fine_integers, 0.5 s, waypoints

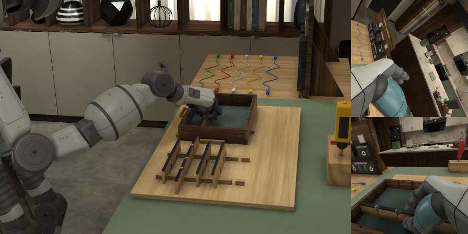R 675 190 58, 0 61 -79, 99 12 9, 9, tips 22 43 153, 30 73 154, 6 72 155. L 677 141 656, 84 -49 -21, -39 -83 40, 119, tips 21 14 152, 30 -130 154, 6 -130 154. Camera 1195 -1586 807, -31 87 -38, 95 32 -3
67515,18971,5772,-17186,-19874,-6766,920,2207,4273,15291,3027,7282,15435,649,7184,15482,67726,14113,65645,20737,-1077,14897,11900,2140,1368,15189,2990,-12969,15356,581,-13020,15446

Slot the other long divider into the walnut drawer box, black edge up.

67522,18973,6386,-17185,-19873,-6771,1799,2107,3873,15291,3026,7647,15439,650,7752,15493,67723,14109,65643,20737,-1075,14897,11900,2139,1367,15189,2990,-12969,15356,581,-13020,15446
